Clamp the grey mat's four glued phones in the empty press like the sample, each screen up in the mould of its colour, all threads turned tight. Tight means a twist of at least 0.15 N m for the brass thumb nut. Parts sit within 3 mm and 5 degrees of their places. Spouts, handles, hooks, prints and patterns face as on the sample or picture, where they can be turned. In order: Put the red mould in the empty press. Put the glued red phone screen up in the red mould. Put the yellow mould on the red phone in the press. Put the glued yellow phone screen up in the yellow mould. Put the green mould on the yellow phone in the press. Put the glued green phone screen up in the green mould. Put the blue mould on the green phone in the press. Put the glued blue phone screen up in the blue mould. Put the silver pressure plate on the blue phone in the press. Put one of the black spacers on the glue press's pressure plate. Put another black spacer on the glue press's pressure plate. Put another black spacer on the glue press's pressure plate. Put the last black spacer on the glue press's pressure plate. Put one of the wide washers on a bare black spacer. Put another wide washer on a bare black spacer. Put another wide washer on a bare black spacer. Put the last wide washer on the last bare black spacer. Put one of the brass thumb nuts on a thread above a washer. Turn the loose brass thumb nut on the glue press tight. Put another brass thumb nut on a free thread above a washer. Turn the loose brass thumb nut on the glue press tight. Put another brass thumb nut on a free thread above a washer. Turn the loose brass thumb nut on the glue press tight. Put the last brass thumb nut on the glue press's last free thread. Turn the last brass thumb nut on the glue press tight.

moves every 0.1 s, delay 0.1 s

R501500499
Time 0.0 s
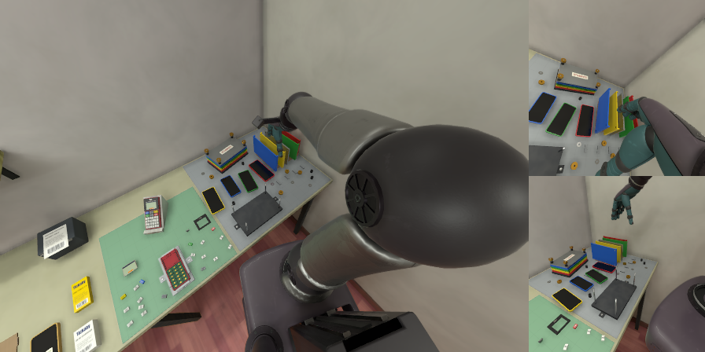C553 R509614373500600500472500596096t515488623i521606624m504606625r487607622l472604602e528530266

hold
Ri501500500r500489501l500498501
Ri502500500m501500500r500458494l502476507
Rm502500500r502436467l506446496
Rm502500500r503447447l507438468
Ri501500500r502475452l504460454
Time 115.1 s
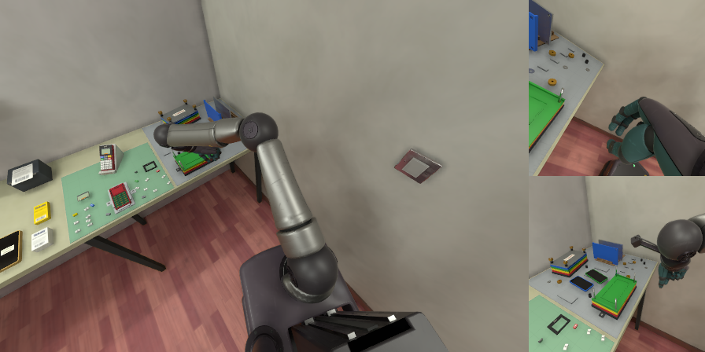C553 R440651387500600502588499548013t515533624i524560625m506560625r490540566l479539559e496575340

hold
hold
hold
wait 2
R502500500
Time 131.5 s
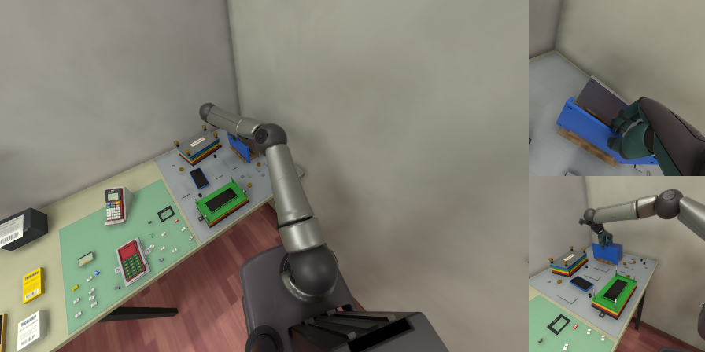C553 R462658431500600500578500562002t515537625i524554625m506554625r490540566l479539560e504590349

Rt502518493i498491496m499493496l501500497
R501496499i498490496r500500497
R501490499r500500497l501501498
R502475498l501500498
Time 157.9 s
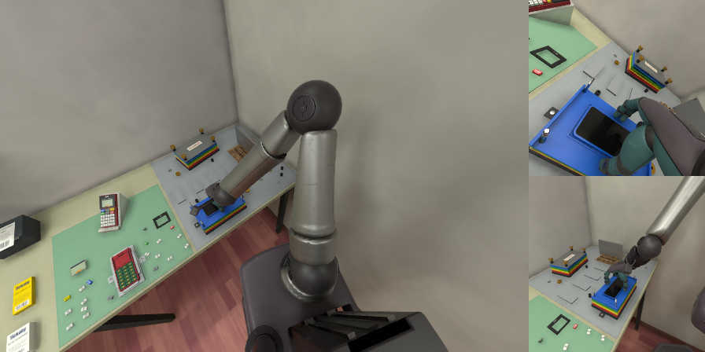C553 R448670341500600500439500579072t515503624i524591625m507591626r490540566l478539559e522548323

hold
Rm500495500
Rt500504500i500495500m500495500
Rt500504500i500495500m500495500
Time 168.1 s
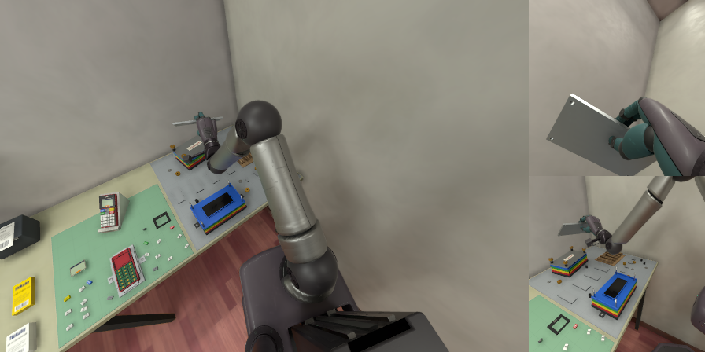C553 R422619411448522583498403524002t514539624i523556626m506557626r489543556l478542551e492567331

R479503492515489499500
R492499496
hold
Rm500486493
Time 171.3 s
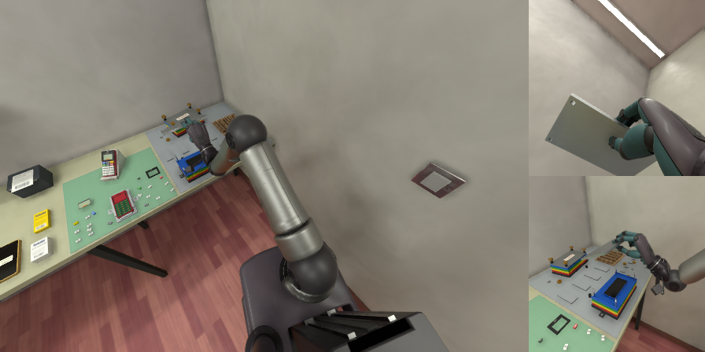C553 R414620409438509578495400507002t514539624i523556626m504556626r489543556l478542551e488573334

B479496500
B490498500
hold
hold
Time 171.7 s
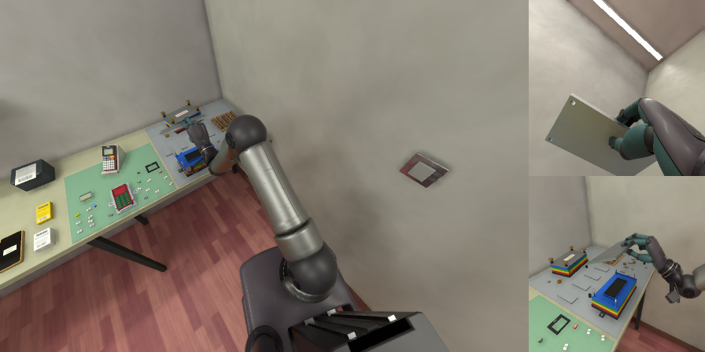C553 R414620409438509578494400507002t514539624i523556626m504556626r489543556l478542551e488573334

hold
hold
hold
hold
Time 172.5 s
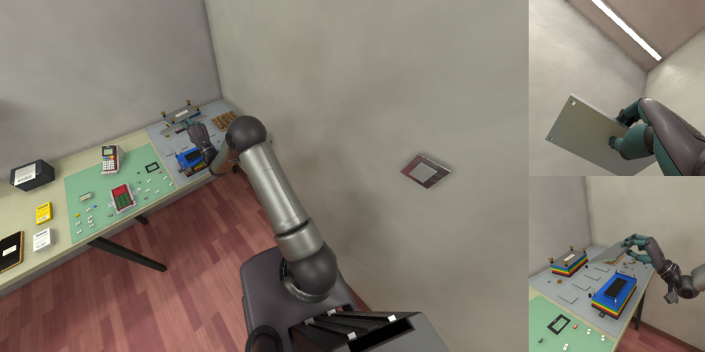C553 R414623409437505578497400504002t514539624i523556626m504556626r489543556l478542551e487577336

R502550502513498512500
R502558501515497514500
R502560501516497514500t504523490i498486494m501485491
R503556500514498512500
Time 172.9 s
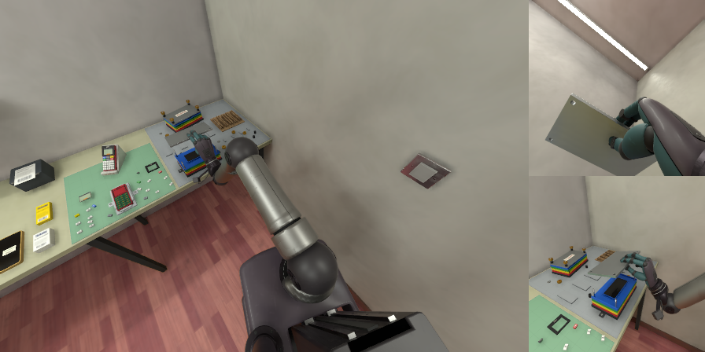C553 R414642410436483575512401488002t514539624i523556626m505556626r489543556l478542551e481605342

R503550500511499510500
R502536499507499506500m497487492
R502524499
R502510499
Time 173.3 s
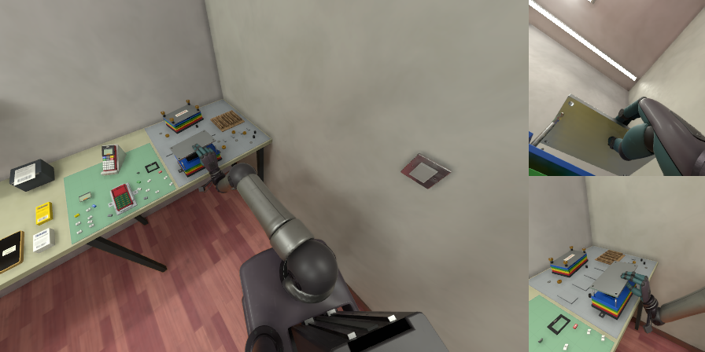C553 R414657409437471572520404479002t514538624i524555625m507556626r489543556l478542551e480629342

hold
hold
hold
hold
hold
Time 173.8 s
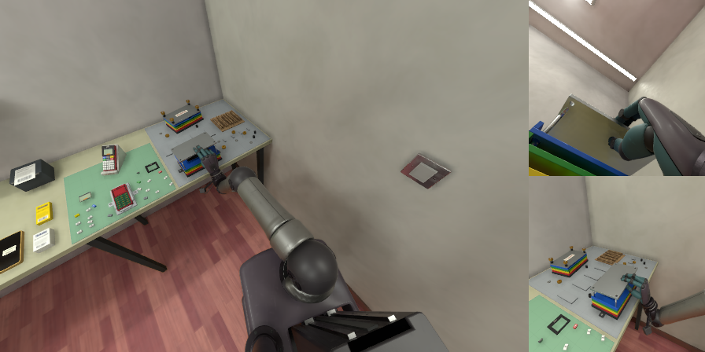C553 R414658410437471572520404479002t514538624i524555625m506556626r489543556l478542551e480630341

R500498500
hold
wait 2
Rt504524490m499486491
R502500499501501504500
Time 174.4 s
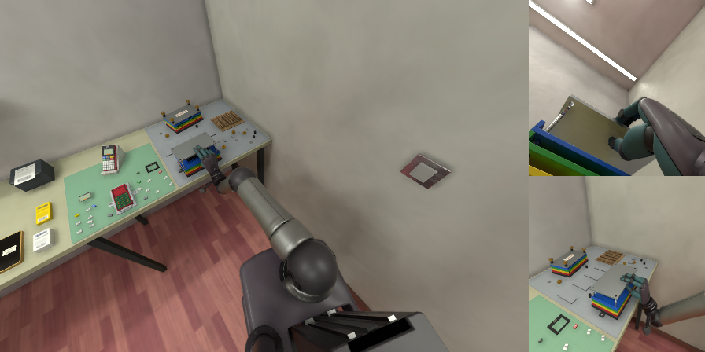C553 R414658410437471572520404479002t514538624i524555625m506556626r489543556l478542551e480630341

R502502498501502506500
R502505498501502506500
R502505498501501504500
R502504499
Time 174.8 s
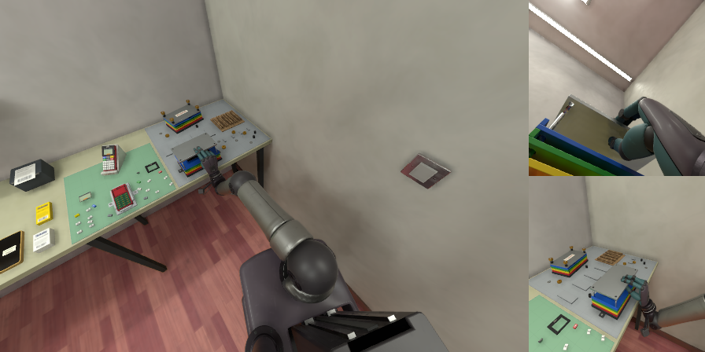C553 R415660410440467573525406478002t514538624i524555625m507556625r489543556l478542551e480636340

R502504499
R501504499
R501505499t505524490
R501504499
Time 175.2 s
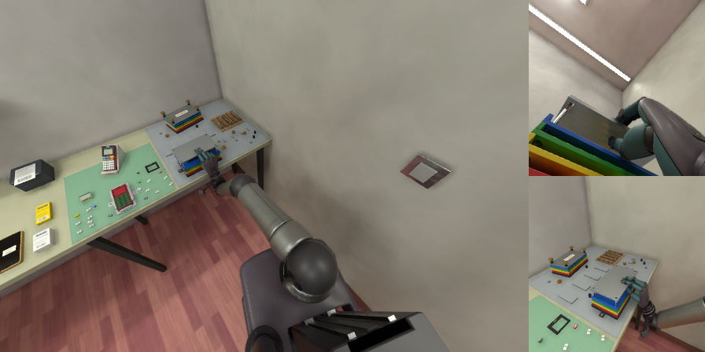C553 R415662410440467573526406478002t514539624i524555625m507556625r489543556l478542551e480639339

R501498499
hold
hold
hold
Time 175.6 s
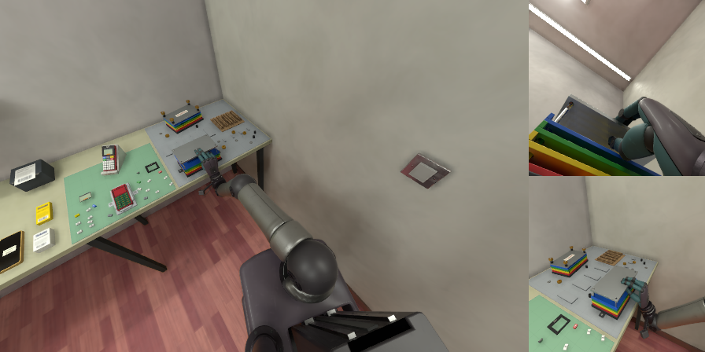C553 R414662410440468573525406479002t514539624i524555625m507556625r489543556l478542551e480638339

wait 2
R502492499502500502500
R502488499
R502485499
R502487498
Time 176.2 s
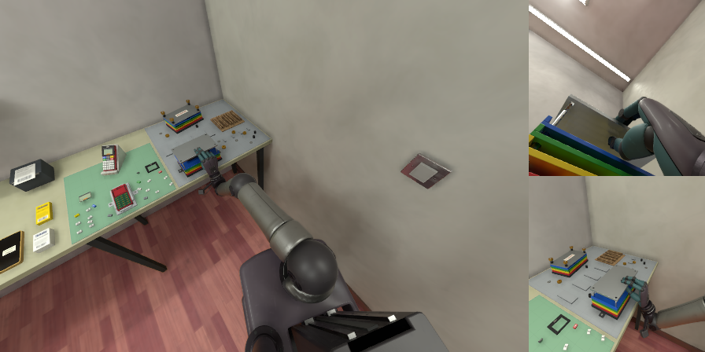C553 R415660409440466572526406478002t515539624i524555625m507556625r489543556l478542551e480636340

hold
R501495499501500501500t506524490m498485491
hold
hold
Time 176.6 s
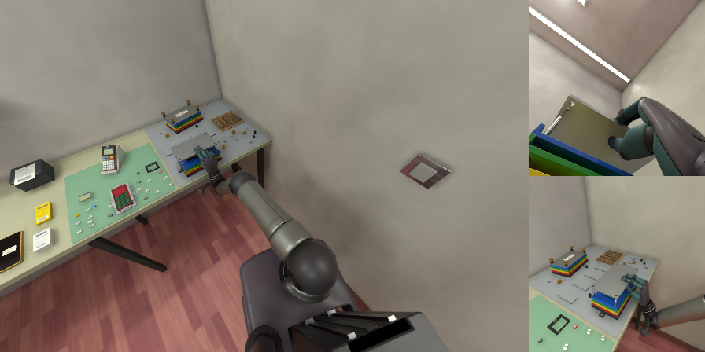C553 R415658409440466572526406477002t515538624i524555625m508556625r489543556l478542551e480635340

hold
hold
hold
R502498499
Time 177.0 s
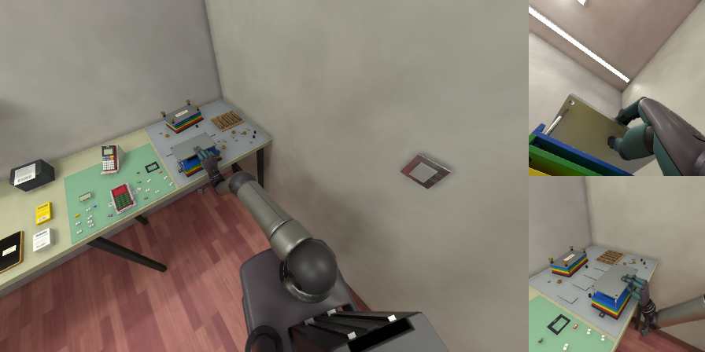C553 R415658409440466572526406477002t516538624i524555625m509556625r489543556l478542551e480635340

hold
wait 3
R502499499
R502502500500501500500
R502504500
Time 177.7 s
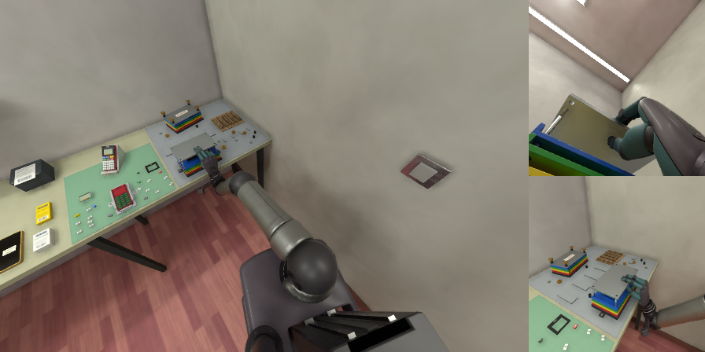C553 R415659409440466573526406477002t516538624i524555625m509556625r489543556l478542551e480635340

R502504500
R501504499501500500500
R501504499
R501504499
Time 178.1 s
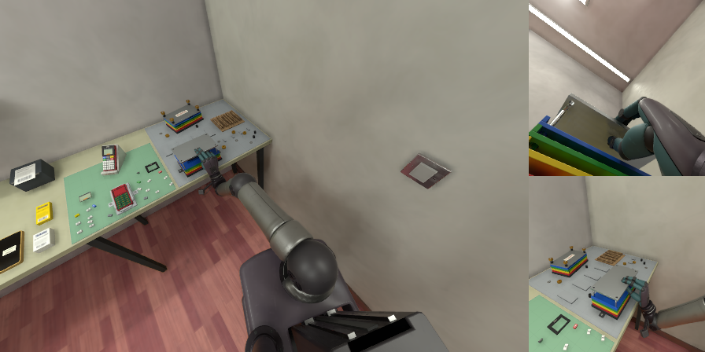C553 R415661410440466573526406477002t516539624i524555625m509556625r489543556l478542551e480638340

R501505499
R501497499
hold
Rt506522491m496483490
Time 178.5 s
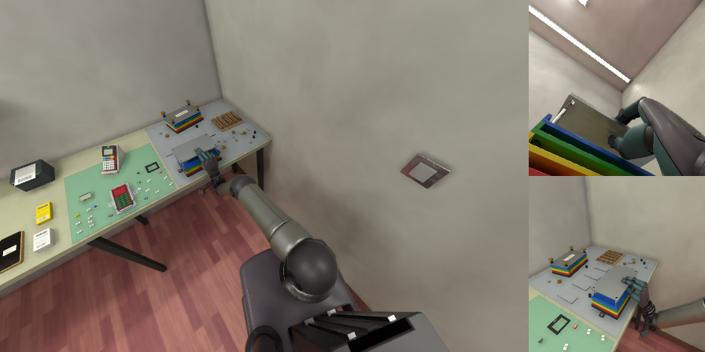C553 R415661410440466573525406477002t516540624i524556626m509557625r489543556l478542551e480638340

hold
hold
hold
R502494499500500500500
R502491499499501500500
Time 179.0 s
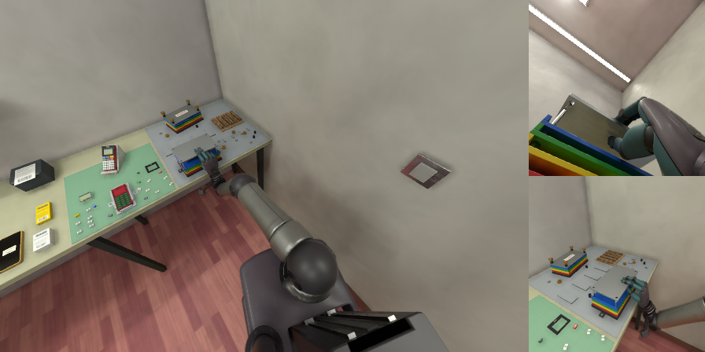C553 R415661409440466573525406477002t516539624i524556626m507556625r489543556l478542551e480637340

R502489499
R501490499
R501493499
hold
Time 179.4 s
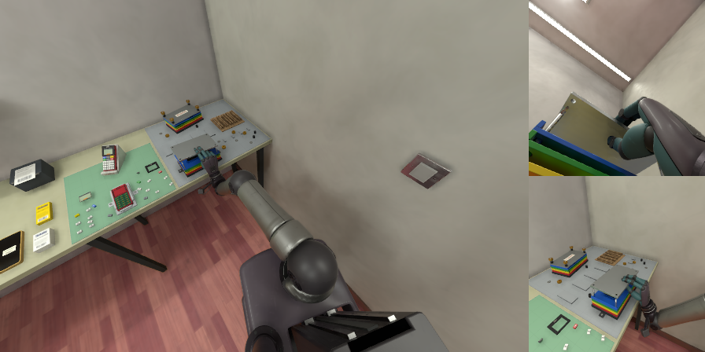C553 R415659409441468574524406478002t516538624i524556626m507556625r489543556l478542551e480633341

Rt505524490m498486491
hold
hold
R502498500502499498500
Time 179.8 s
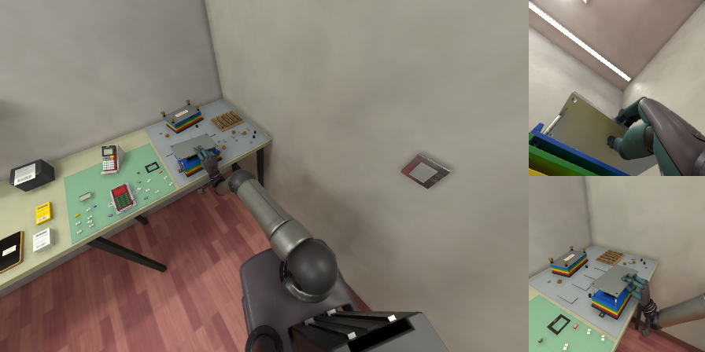C553 R415658409441468574525406478002t516538624i524556626m503555624r489543556l478542551e480633341

R502500500504499492500
R502502501504499491500
R502504500
R501505499t503525490m503488493
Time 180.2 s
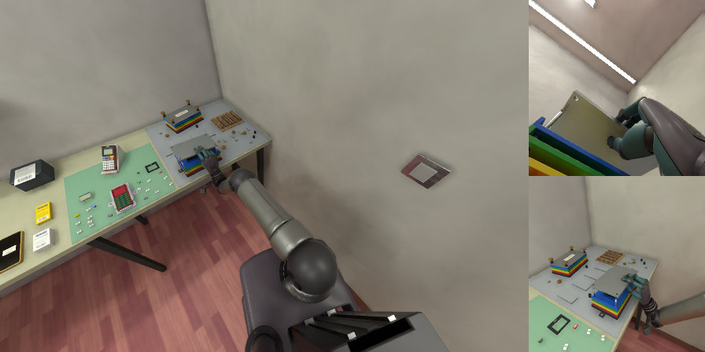C553 R415659410437470572517405476002t517538625i524556626m503554624r489543556l478542551e480632341

R501504499501500500500
R501504499
R501504499t501525489m498489494
R501503499
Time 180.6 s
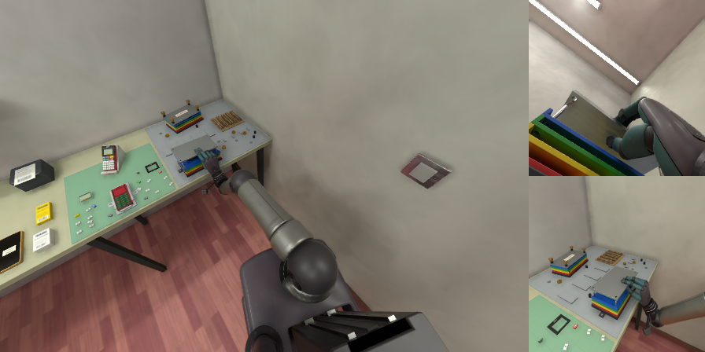C553 R415662410437471572516404475003t518537625i524556626m508554624r489543556l478542551e480634341

hold
R502499499
hold
hold
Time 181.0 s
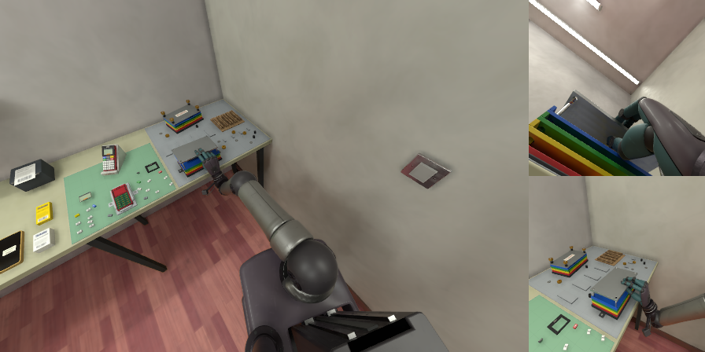C553 R415663410437471572516404475002t517538625i524556626m504554624r489543556l478542551e480635341

R502498499496500497500t499520492i497488495m501490495
R502498498491501493500t499517494i497490496m501492496
R502498498487501489500t498515495i498491496m501493496
R502497498484501486500t499513496i499493498m501494497
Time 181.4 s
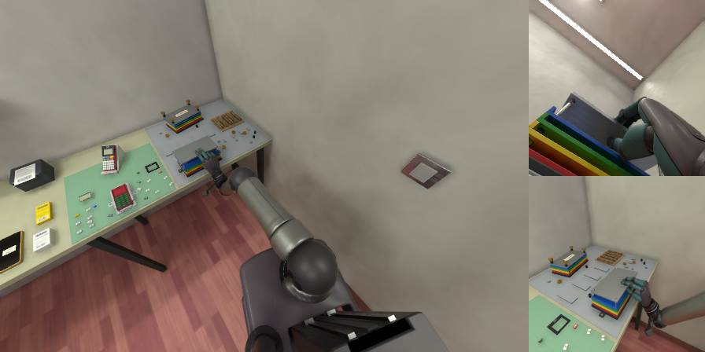C553 R415663410436482575508402484003t516537625i523555625m505555624r489543556l478542551e480626342

R501498498483501485500t499513496i499494498m501495498
R501498499482501484500t498512496i499495499m500497499
R501500499482501484500i499496498m500498499
R501500499483501485500
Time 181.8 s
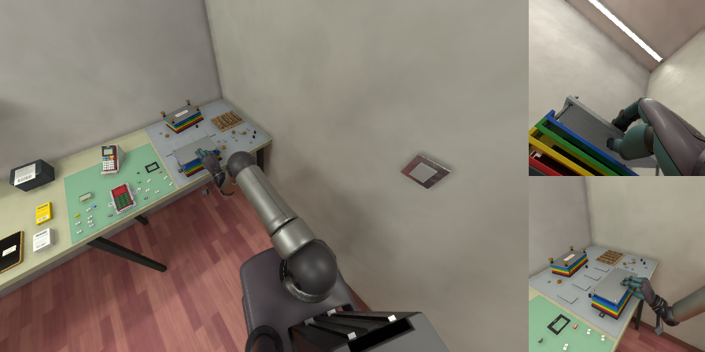C553 R415664410436511576489401506003t515535625i523554625m506553624r489543556l478542551e481608343

R502501499485501487500t499512496
R502499498488500490500i500497499m500499499
R502499498493500494500m500499500
hold
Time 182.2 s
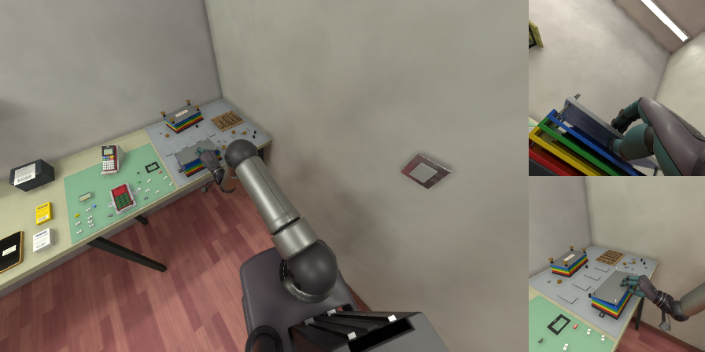C553 R415666410439531573476405521004t515535625i524554625m507554624r489543556l478542551e482597341

R502498498499500499500m500499500
hold
hold
R503498497498500498500t499509498i499497499
